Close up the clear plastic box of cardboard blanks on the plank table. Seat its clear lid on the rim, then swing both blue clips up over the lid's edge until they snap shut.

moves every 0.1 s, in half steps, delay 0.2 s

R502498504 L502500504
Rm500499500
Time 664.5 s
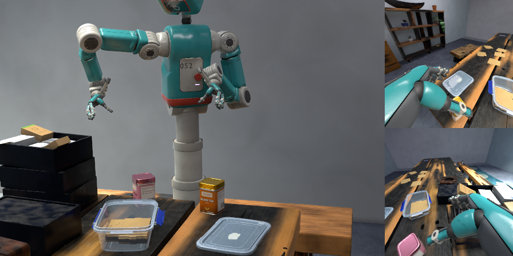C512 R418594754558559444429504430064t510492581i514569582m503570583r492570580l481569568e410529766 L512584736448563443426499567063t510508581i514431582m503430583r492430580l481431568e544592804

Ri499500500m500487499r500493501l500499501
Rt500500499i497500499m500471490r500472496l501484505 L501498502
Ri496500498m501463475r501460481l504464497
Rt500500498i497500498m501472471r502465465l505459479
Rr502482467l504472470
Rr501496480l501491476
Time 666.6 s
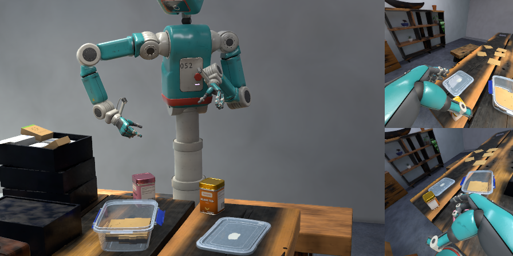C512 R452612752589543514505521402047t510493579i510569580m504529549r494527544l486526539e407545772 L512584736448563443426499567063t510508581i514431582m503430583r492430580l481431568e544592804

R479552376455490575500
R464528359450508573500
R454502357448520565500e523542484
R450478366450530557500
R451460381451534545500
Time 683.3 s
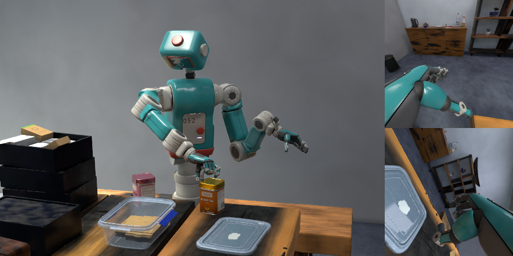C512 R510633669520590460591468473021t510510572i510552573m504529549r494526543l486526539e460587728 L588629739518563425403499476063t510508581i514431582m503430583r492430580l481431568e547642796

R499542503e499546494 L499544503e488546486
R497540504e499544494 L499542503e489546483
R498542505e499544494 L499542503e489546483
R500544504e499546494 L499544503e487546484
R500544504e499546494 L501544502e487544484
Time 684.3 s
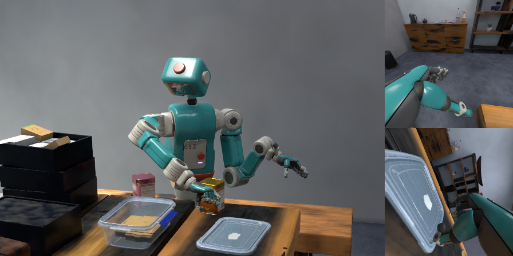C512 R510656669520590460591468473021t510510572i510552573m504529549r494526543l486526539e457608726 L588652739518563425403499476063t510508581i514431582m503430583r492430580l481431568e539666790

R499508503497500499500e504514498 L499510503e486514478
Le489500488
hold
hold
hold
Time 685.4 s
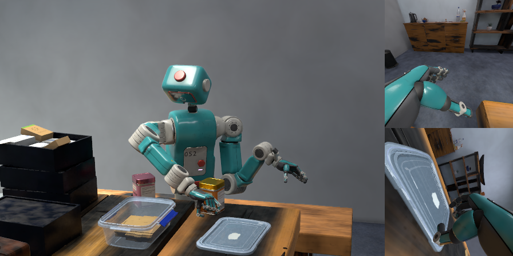C512 R510662669516591461592472471021t510510572i510552573m504529549r494526543l486526539e458612725 L588656739518563425403499476063t510508581i514431582m503430583r492430580l481431568e536672785

R500532504505506513500
R498528505
R497524504502502504500
R497518504
R500512504
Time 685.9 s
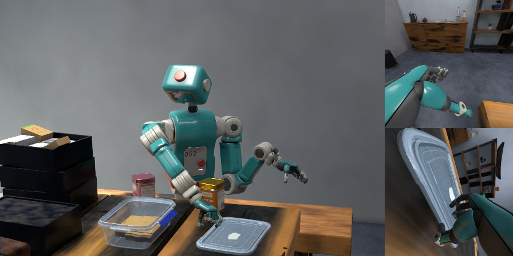C512 R510671670500594466593487465021t510510572i510552573m504529549r494526543l486526539e467614725 L588656739518563425403499476063t510508581i514431582m503430583r492430580l481431568e536673785

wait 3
Ri500501501
R497502504
hold
Rt501505500i500496501
hold
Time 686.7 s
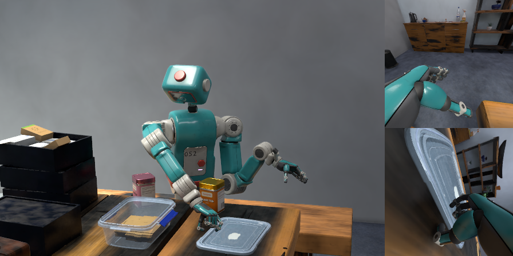C512 R510674670499594467593488464021t510510572i510552572m504529549r494526543l486526539e467616724 L588656739518563425403499476063t510508581i514431582m503430583r492430580l481431568e536672785

hold
Rt501504500i501495500
hold
hold
Rt500502500i500500501
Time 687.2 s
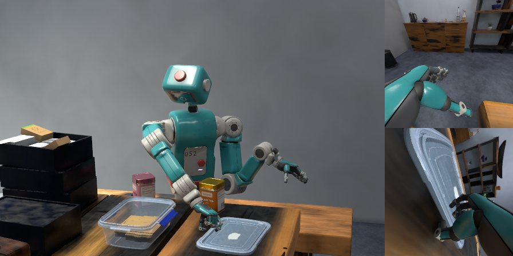C512 R510674670499594467593488464015t511515572i510551572m504529549r494526543l486526539e467616724 L588656739518563425403499476063t510508581i514431582m503430583r492430580l481431568e536672785

R498502505
Rt500502500
Rt499499500i500498500
Rt500506498i501490498m500500498r500500499l500500499
Rt501513494i503483493r500500498l500500498
R497502504t502519491i504479490m500500498l501500498
Ri503485493m500500498r500500498
Rt503518491i503485493m500500498r500500498l501500498
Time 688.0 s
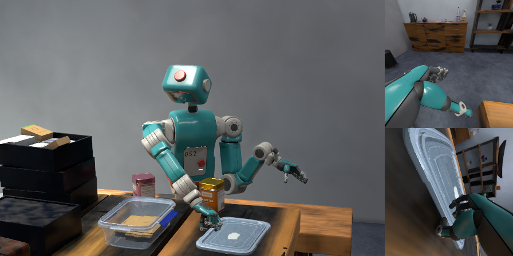C512 R510674670499594467593488464008t511520571i511545571m504529548r494526543l486526538e467616725 L588656739518563425403499476063t510508581i514431582m503430583r492430580l481431568e536673785

Ri503484493
R499502503t503517490i503484492m500500498r500500498
R499504503l500500498
hold
Ri503483491m500500498r500500498
R499502503
hold
Rm500500498r500501500l500501500
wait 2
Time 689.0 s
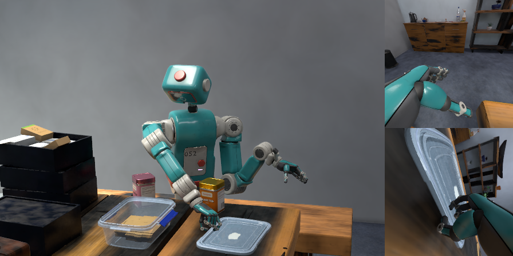C512 R510674670499594467593488464006t511521571i512544571m504529542r494527538l486526534e468616724 L588656739518563425403499476063t510508581i514431582m503430583r492430580l481431568e536672785

R497498504
R497492504
R499486503498498501500
R500478504t502513492i502488494m500501500r499501499l500501499
R498474505t501507496i501494498
R497470504499500498500
R497462504497498495500
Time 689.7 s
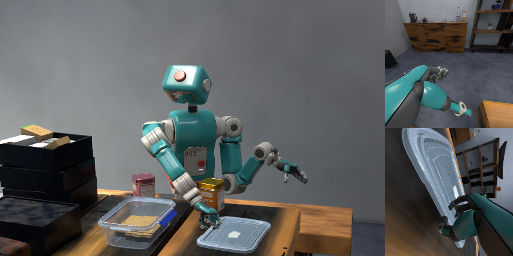C512 R510672670499594466593489465006t511521572i512544572m504529541r494527538l486527534e467614725 L588656739518563425403499476063t510508581i514431582m503430583r492430580l481431568e536673785

R499452503495496491500t502510496i501490496
R499440503494494488500
R498430505493494486500
R498424505494494483500
R497424504494494483500i502488493
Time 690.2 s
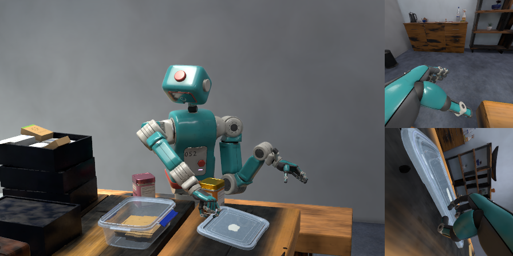C512 R510661669505593464593482468006t510522571i511545573m504530541r493528537l486528533e463608725 L588656739518563425403499476063t510508581i514431582m503430583r492430580l481431568e536673785

R499436503494496485500t503512495i503486492
R499452503495496489500t503514493i504484490
R500472504t503516491i504483488
Rt503518489i503481486
R499498503499500498500t504520488i505480485
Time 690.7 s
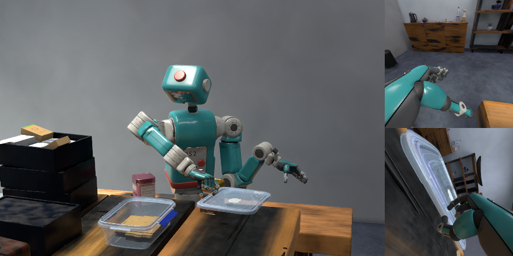C512 R510644669519589459591469473006t511522572i512544573m504530541r493528537l486528533e456601728 L588656739518563425403499476063t510508581i514431582m503430583r492430580l481431568e536673785

R499500503
hold
Rt504520487
hold
hold
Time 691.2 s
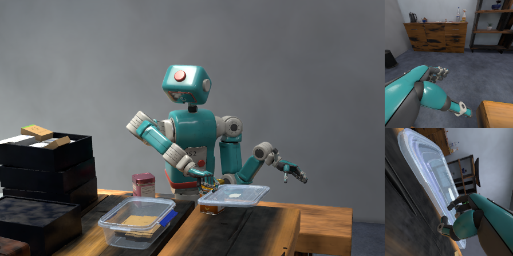C512 R510643669520589459591468474006t511521572i511544573m504530541r493528537l486528533e455601728 L588656739518563425403499476063t510508581i514431582m503430583r492430580l481431568e536673785

R501498502
hold
R501498502
hold
hold
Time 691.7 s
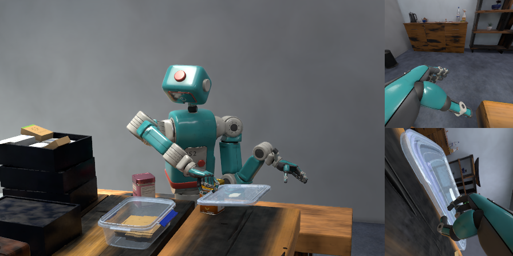C512 R510643669520589459591468474006t511521573i511544573m504530541r493528537l486528533e456601728 L588656739518563425403499476063t510508581i514431582m503430583r492430580l481431568e536673785

R482498505
R462496504
R438494502501498502500
R422494502e448512509
R415494501501498502500t503518489i504482487e442522509
R415494501501498502500t502513493i503487491e444526513
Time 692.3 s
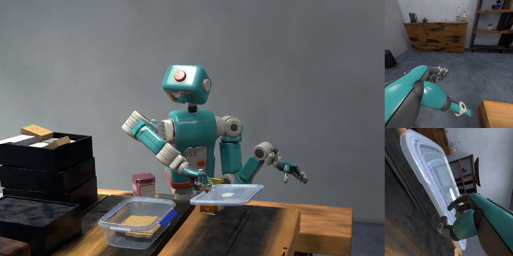C512 R503642669520589459591468474006t511521573i511544573m504530541r493528537l486528533e450601729 L588656739518563425403499476063t510508581i514431582m503430583r492430580l481431568e536673785

R414494503501498502500t501509495i502490493e450526512
R415496505501498502500e456522516
R416496507501498502500t501511495i502489493e462520517
R417496509t501510496i502490494e463524519
R416500511501498502500e469520518
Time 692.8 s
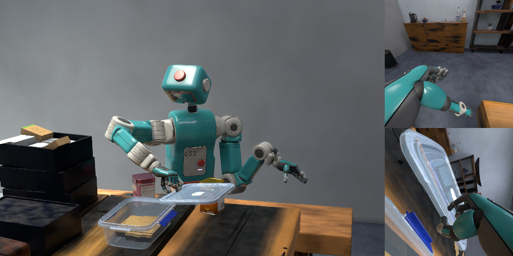C512 R480642669519590461592470476007t511521572i511544572m504530541r493528537l486528533e435606733 L588656739518563425403499476063t510508581i514431582m503430583r492430580l481431568e536672785

R415500514t502510496
R418498515
R418500515501498502500
R418502515
R422502515501498502500
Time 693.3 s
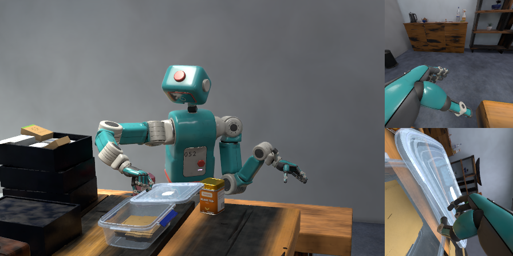C512 R458642671519590461593471477007t511520573i511543572m504530541r493528537l486528533e426610739 L588656739518563425403499476063t510508581i514431582m503430583r492430580l481431568e536673785

R430506513
R441510512500500504500
R464514509501500506500
R488514506501502506500
R500508504
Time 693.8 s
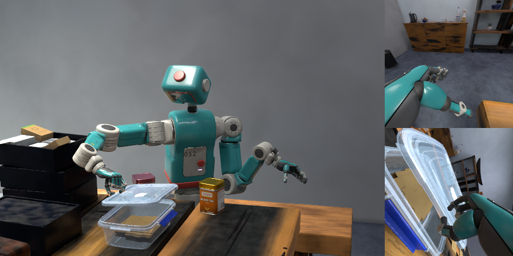C512 R438644674518591462594473478007t511520573i511543572m504530541r493528537l486528533e424614740 L588656739518563425403499476063t510508581i514431582m503430583r492430580l481431568e536673785

hold
hold
hold
hold
hold
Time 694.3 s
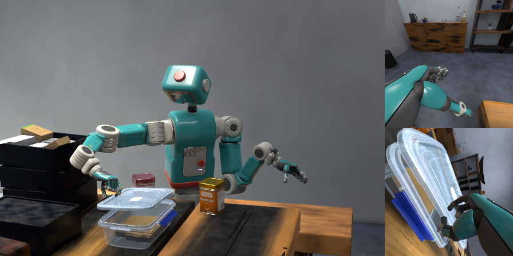C512 R435646674515592463594475477007t511520573i511543572m504530541r493528537l486528533e423614740 L588656739518563425403499476063t510508581i514431582m503430583r492430580l481431568e536673785

R505496506
hold
hold
hold
R506510504505504506500t502509497i502492496
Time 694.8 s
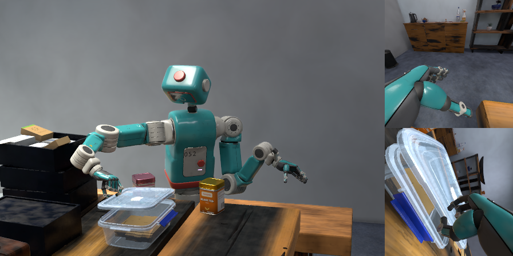C512 R436646674515592463594475477007t511520573i511543572m504530541r493528537l486528533e423614740 L588656739518563425403499476063t510508581i514431582m503430583r492430580l481431568e536673785

R508522503510508511500t501507497i501493496
R507522501509508509500t501506498i501494497
R504516503505504504500
R504512503502502504500t501505498i501495497l500500501
R503508505m500499501
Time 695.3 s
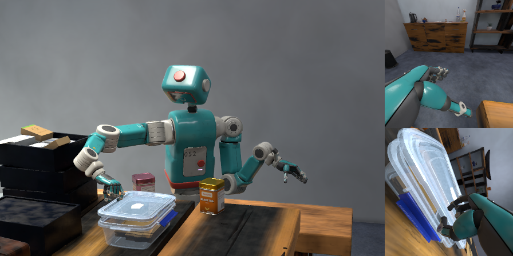C512 R437650674508594467594482472007t511520573i511544572m504530541r493528537l486528533e424614740 L588656739518563425403499476063t510508581i514431582m503430583r492430580l481431568e536673785

R503504505501500502500r500500501l500499501
Ri501496498
Rm500500501
hold
Rt500504499i500496498
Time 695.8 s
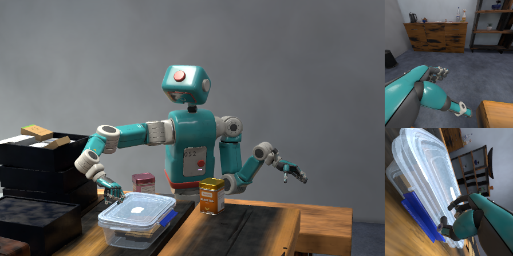C512 R437652674506595468594484471006t511521572i512544572m504529542r493528538l485527534e424615740 L588656739518563425403499476063t510508581i514431582m503430583r492430580l481431568e536673785

R502498504
R502502504
R502504504
R502504504501500502500
R502504504
R502504504501498502500r500500501l501500501
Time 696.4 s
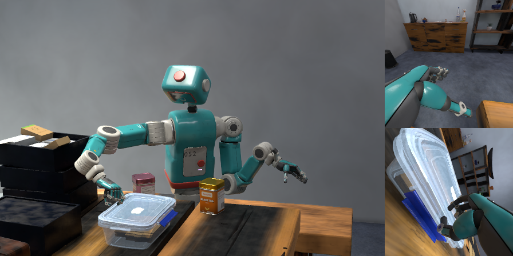C512 R437653674506595468594484471006t511521573i511544572m504529543r493528538l485527534e424615739 L588656739518563425403499476063t510508581i514431582m503430583r492430580l481431568e536673785

R502502504t500502499i500498499
R502500504t499500500i500500501r500500499l499500500
Rt500498500i500502500r500500499l500500499
Rt499495500i499505500l500500499
Rt499491501i499507500m500500502r500500501l500500501
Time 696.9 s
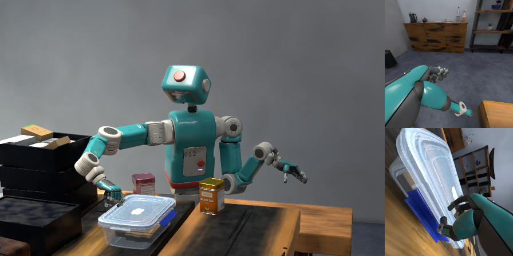C512 R436654674506595469595485472007t511520573i511544572m504529543r493528538l485527535e425616738 L588656739518563425403499476063t510508581i514431582m503430583r492430580l481431568e536673785

Rt499492500m500500503l500500502
Rm500499504r500499504l500499502
Rt500498499m500500504
Rm500500503r500500502l501499502
Rr500500501l501499502
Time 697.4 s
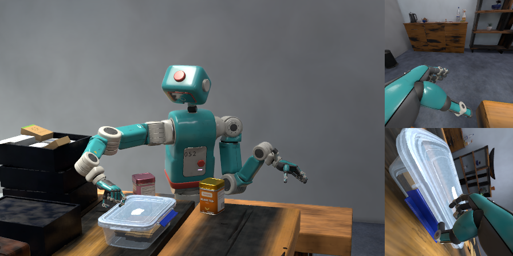C512 R436654674506595469595485472019t510511573i510551572m504529546r493527540l485526536e425616738 L588656739518563425403499476063t510508581i514431582m503430583r492430580l481431568e536673785

Rr500500501
hold
Rr500500501l500500501
Rr500500501
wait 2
R502490504
R505484504t500496500i500505501
R513478503499500503500t500492500i500508500
R525476496
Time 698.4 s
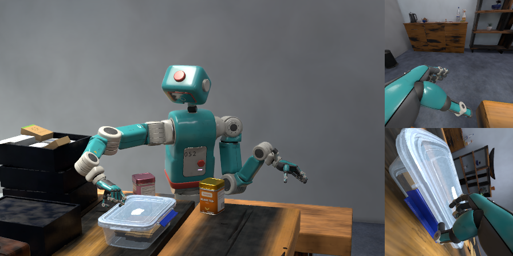C512 R436654674506595469595485472019t510511572i510551572m504529549r493527543l486525539e425615738 L588656739518563425403499476063t510508581i514431582m503430583r492430580l481431568e536673785

R550482488502502508500
R574490482503504514500
R578496481503504514500
R568502483504502512500
R541512492
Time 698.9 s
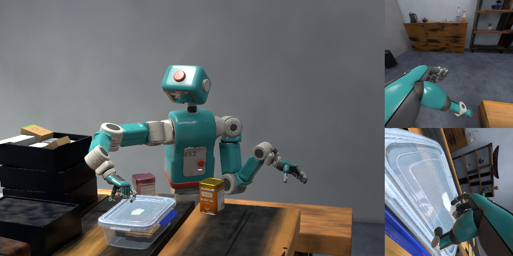C512 R446649670500595470595491470031t510503572i510559573m504529549r493527543l486525539e428611736 L588656739518563425403499476063t510508581i514431582m503430583r492430580l481431568e536673785

R518518500499500503500
R506516504
R502512504
R502506504
hold
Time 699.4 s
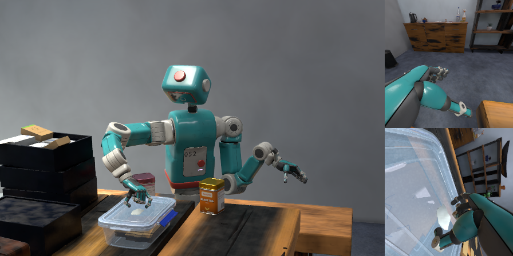C512 R455653668494596471595497469031t510503572i510559572m504529549r493527543l486525539e433611733 L588656739518563425403499476063t510508581i514431582m503430583r492430580l481431568e536673785

hold
R501498506
hold
hold
R502500504
R502506504
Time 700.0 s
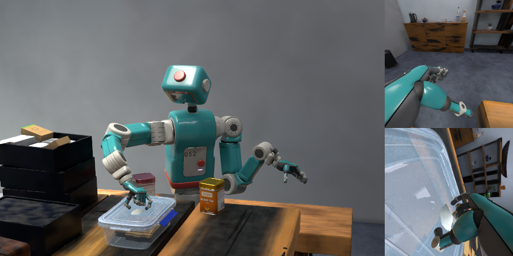C512 R455654668494596471595497469031t510503572i510559572m504529549r493527543l486525539e433612733 L588656739518563425403499476063t510508581i514431582m503430583r492430580l481431568e536673785

R502512504
R502514504
R501516502
Rt503500500
Rt504500500
hold
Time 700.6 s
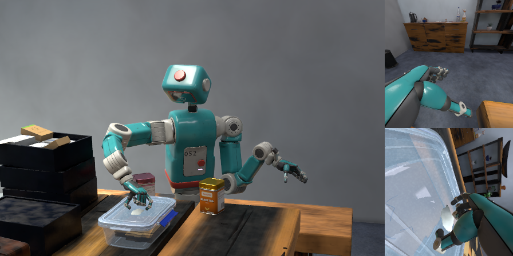C512 R455654668493596471595497469031t507503572i510559572m504529549r493527543l486525539e434612732 L588656739518563425403499476063t510508581i514431582m503430583r492430580l481431568e536673785

Rt505500500
hold
Rt505500500
R499512503t506500501i499500501
R499502503
R499488503t507497503i499506504
R505474504498498501500t507490507i500511507
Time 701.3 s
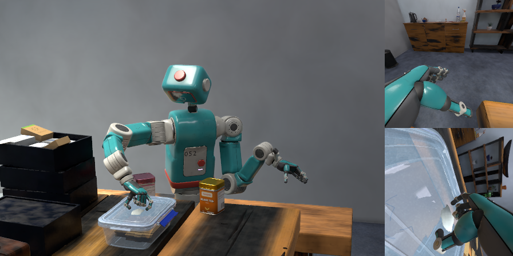C512 R455654668493596471595498469032t508503572i510559572m504529549r493527543l486525539e434612732 L588656739518563425403499476063t510508581i514431582m503430583r492430580l481431568e536673785

R509462509496494505500t506488507
R517460511494488514500t498492504
R522468511491482522500t495497501e510484497
R526476511490478528500e512486496
R529480512489478531500e512488496
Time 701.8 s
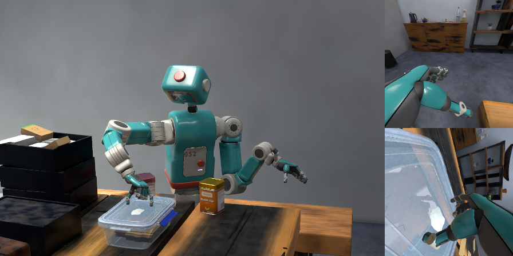C512 R457648668490595469596502474048t516492580i510570580m504529549r493527543l486525539e434608733 L588655739518563425403499476063t510508581i514431582m503430583r492430580l481431568e536673785

R531480511489478531500e515488495
R529480512490478528500e518484495
R529480512490478528500e520482494
R529482512490478528500e520486494
R528484510488478529500e521490492
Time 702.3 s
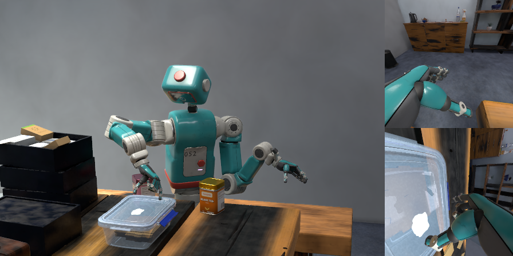C512 R463643670473586457596526492048t511492580i510570580m504529549r493527543l486525539e436604733 L588656739518563425403499476063t510508581i514431582m503430583r492430580l481431568e536673785

R528488510489478531500
R529490512490478530500
R527492513490476530500
R526496511490476528500
R526496511490478528500e521498492
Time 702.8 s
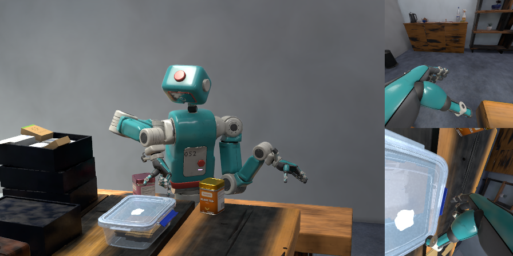C512 R471639671462572442586550507048t511492580i510570580m504529549r493527543l486525539e440600733 L588656739518563425403499476063t510508581i514431582m503430583r492430580l481431568e536672785

R526496511490478528500e522500491
R526496511490478528500
R526500511489478531500
R523504511490478528500
R520516508493484522500e517514489
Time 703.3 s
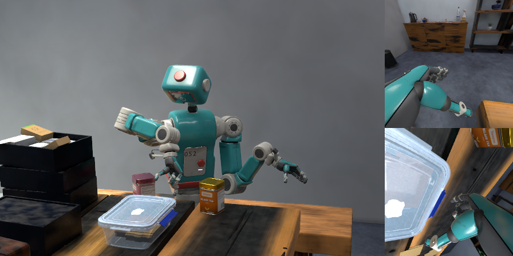C512 R477637673459556428567572518048t511492580i510570580m504529549r493527543l486525539e445597732 L588656739518563425403499476063t510508581i514431582m503430583r492430580l481431568e536673785

R513530504494490514500
R508546503496494506500
R505556502
R503550501
R500538500500500500500e505530488
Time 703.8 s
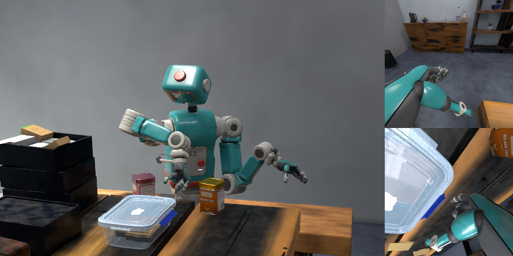C512 R482643674461544419552583520048t511492580i510570580m504529549r493527543l486525539e448599730 L588656739518563425403499476063t510508581i514431582m503430583r492430580l481431568e536673785

R499520503e503522492
Re504510495
hold
hold
hold
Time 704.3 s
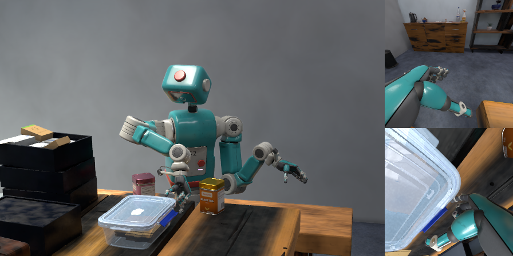C512 R482652674461544419551583520048t511492580i510570580m504529549r493527543l486525539e449604728 L588656739518563425403499476063t510508581i514431582m503430583r492430580l481431568e536673785

hold
hold
R496500502
R496500500
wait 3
R497500504
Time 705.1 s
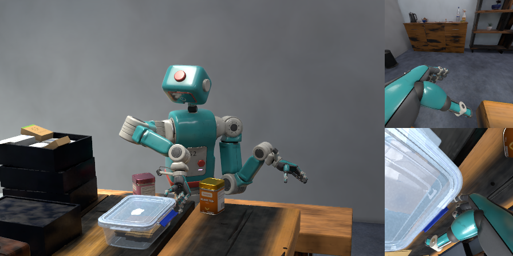C512 R482652673461544419551583521048t511492580i510570580m504529549r493527543l486525539e449604728 L588656739518563425403499476063t510508581i514431582m503430583r492430580l481431568e536673785

R493504504499500503500
R488506499
R487506493
R490502489
R494498488
R498496487
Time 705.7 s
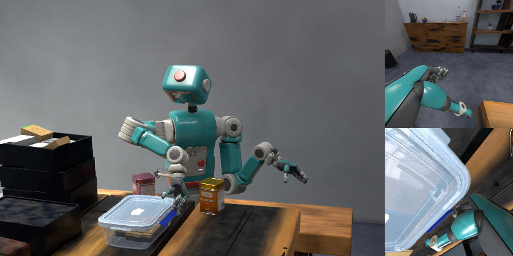C512 R480653673460543419550584520048t511492580i510570580m504529549r493527543l486525539e448605728 L588656739518563425403499476063t510508581i514431582m503430583r492430580l481431568e536673785

R502494490
R504490495
R505484497i500499500
R504478498
R502476499
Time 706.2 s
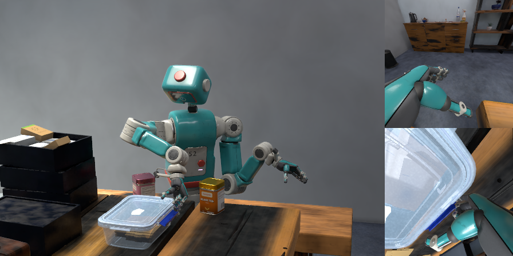C512 R480652669460543419550584520048t511492580i510570580m504529549r493527543l486525539e449606727 L588656739518563425403499476063t510508581i514431582m503430583r492430580l481431568e536673785

R500476500
R497478504
R496482505
R496486505
hold
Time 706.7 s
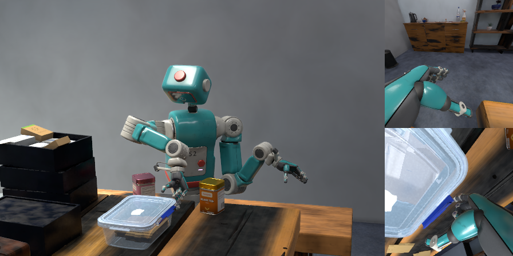C512 R480646668460543419550584520048t511492580i510570580m504529549r493527543l486525539e450604728 L588656739518563425403499476063t510508581i514431582m503430583r492430580l481431568e536673785

R497496504
hold
hold
hold
R504486503
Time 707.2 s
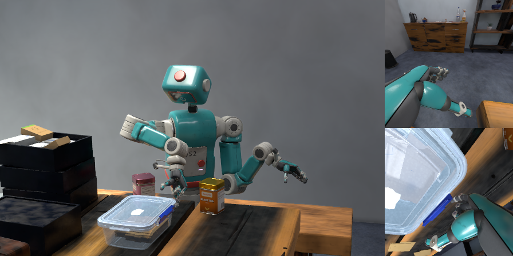C512 R479645669460543419551584520048t511492580i510569580m504529549r493527543l486525539e449603728 L588656739518563425403499476063t510508581i514431582m503430583r492430580l481431568e536673785

R505472502500502500500t499503499i500497498
R504468500500506496500t500509495i500489493
R504472498502510490500t500511496i500492498
R501486497504516482500t500508500i500494501m500500499r500500499l500501500
R497498495505522475500t500501498i500499497m500500501r500499500
